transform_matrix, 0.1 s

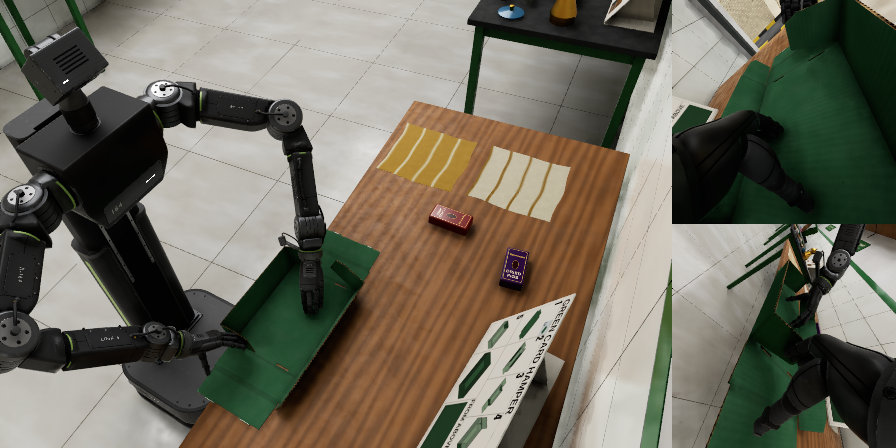R 458 -164 854, 40 0 -92, 27 96 11, 81, tips 13 -10 103, 17 89 104, 4 89 105, -10 90 102, -24 88 85. L 527 113 815, 0 0 -100, -49 87 0, 81, tips 12 11 103, 18 -89 104, 3 -89 105, -10 -90 102, -23 -86 87. Base. Camera 1102 -529 2075, -38 54 -75, 85 52 -7
right matrix: -0.876 0.267 0.402 0.458 0.291 0.957 -0.002 -0.164 -0.385 0.115 -0.916 0.854; gripper: 0.081; thumb: 0.013 -0.010 0.103; index: 0.017 0.089 0.104; middle: 0.004 0.089 0.105; ring: -0.010 0.090 0.102; little: -0.024 0.088 0.085
left matrix: -0.870 -0.494 0.000 0.527 -0.494 0.870 0.003 0.113 -0.002 0.002 -1.000 0.815; gripper: 0.081; thumb: 0.012 0.011 0.103; index: 0.018 -0.089 0.104; middle: 0.003 -0.089 0.105; ring: -0.010 -0.090 0.102; little: -0.023 -0.086 0.087
base: 0.000 0.000 0.000

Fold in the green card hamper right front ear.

right matrix: -0.890 0.208 0.405 0.469 0.227 0.974 -0.001 -0.135 -0.395 0.091 -0.914 0.858; thumb: 0.013 -0.010 0.104; index: 0.017 0.089 0.105; middle: 0.003 0.090 0.105; little: -0.025 0.089 0.085
left matrix: -0.870 -0.494 -0.017 0.526 -0.494 0.869 0.023 0.114 0.004 0.028 -1.000 0.809; middle: 0.002 -0.093 0.106; ring: -0.011 -0.090 0.102; little: -0.024 -0.088 0.085
